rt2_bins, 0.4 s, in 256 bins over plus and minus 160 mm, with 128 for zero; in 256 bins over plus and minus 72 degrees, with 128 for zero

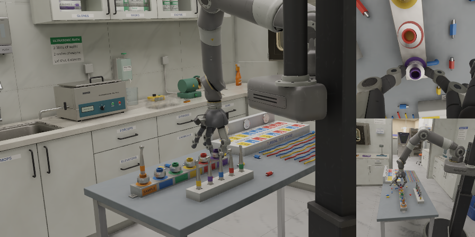R 625 68 883, 0 0 -100, 97 24 0, 35, tips 0 -31 176, 30 116 164, 0 27 177, -30 115 164. Base. Camera -856 693 1338, 94 -30 -19, -31 -95 -6

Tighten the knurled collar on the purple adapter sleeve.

0 128 128 129 128 128 84 222 128 128 128 128 121 133 128 128 128 128 121 132 128 128 128
